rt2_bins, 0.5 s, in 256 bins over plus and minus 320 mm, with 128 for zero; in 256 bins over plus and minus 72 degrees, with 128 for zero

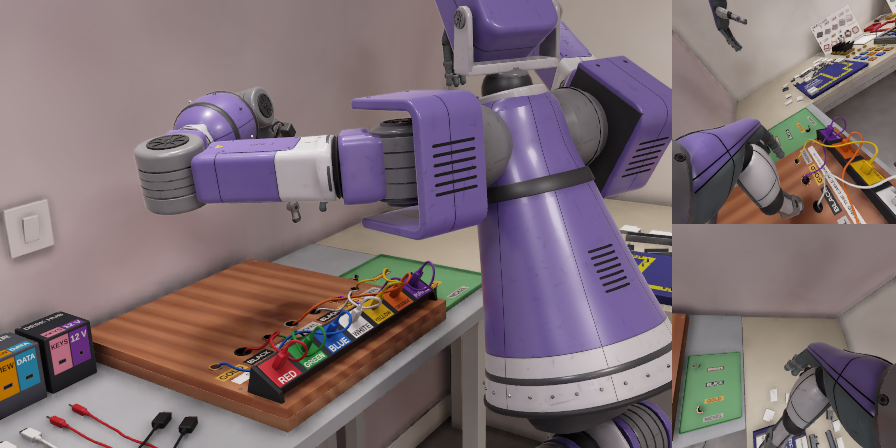R 562 -368 437, -44 18 -88, 83 -29 -47, 96, tips 15 -12 123, 21 106 124, 4 106 125, -13 107 122. L 447 96 242, -10 -3 -99, -33 94 0, 39, tips 15 -9 124, 15 -84 125, 6 -43 74, -10 -40 66. Base. Camera -771 824 645, 80 -52 -29, -55 -83 -5

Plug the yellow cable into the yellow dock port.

1 128 128 128 128 128 128 0 128 128 128 128 128 128 128 128 128 128 128 128 128 128 128 128 128 128 150 128 128 128 128 128 128 128 128 128 128 128 128 128 128 128
